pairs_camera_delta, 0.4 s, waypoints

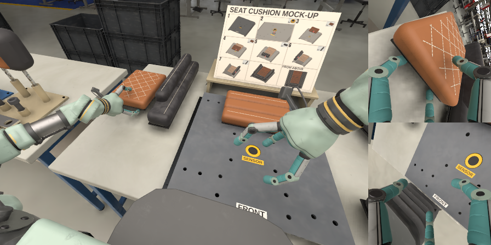R 176 72 387, -45 51 73, 84 51 16, 99, tips 0 -58 146, 50 29 147, -50 28 147. L -259 -93 762, 27 -21 94, 17 -95 -26, 103, tips 0 60 147, 51 -29 147, -51 -30 146. Base. Head 17 46. Camera 524, 0 -69 -72

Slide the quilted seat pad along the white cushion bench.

R: position x=+0 y=+0 z=+0 grip=-1 thumb thumb_x=+0 thumb_y=+0 thumb_z=+0 index index_x=+0 index_y=+0 index_z=+0 middle middle_x=+0 middle_y=+0 middle_z=+0 | L: position x=+4 y=-10 z=+9 rotation rx=+0.2 ry=+0.0 rz=+0.0 grip=+1 thumb thumb_x=+0 thumb_y=+0 thumb_z=+0 index index_x=+0 index_y=+0 index_z=+0 middle middle_x=+0 middle_y=+0 middle_z=+0
